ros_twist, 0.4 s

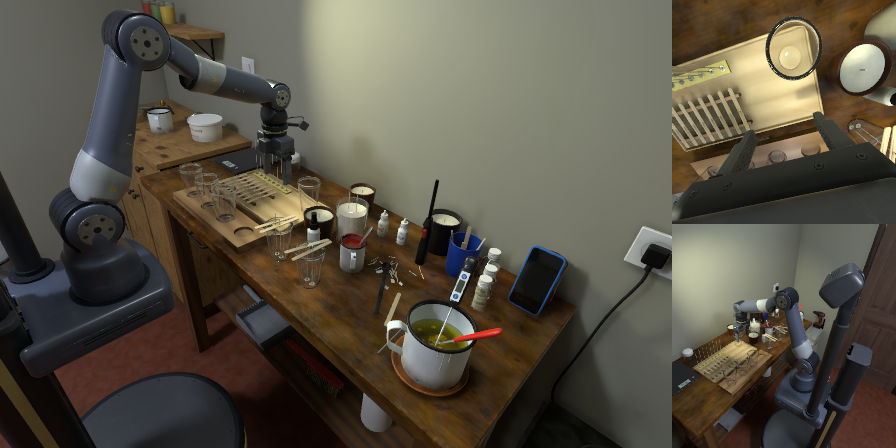R 537 -4 143, 0 0 -100, -1 -100 0, 82. Base. Camera -57 -816 618, 61 58 -54, 71 -70 4

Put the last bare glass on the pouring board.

twist: {linear: {x: 0.186, y: -0.083, z: -0.002}, angular: {x: 0.00, y: 0.00, z: 0.00}}
gripper: {position: 0.082}
cmd_vel: {linear: {x: 0.000, y: 0.000}, angular: {z: 0.000}}
